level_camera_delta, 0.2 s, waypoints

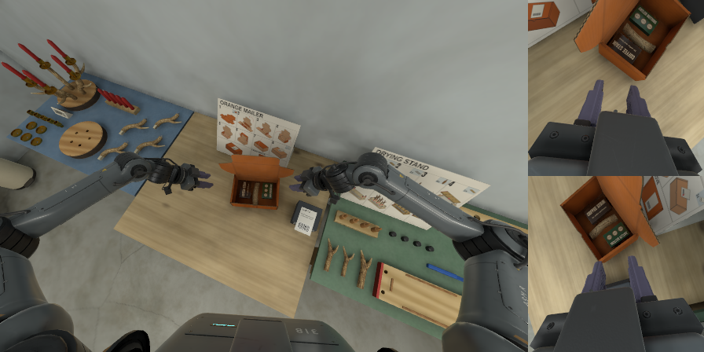R 125 657 224, -47 86 22, 51 6 86, 36. L -243 718 257, 52 84 14, 37 -7 -93, 37. Base. Camera 920, 0 93 36, 100 0 0

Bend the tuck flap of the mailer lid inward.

R482466536505471509500 L495484541504528490500 B500500500
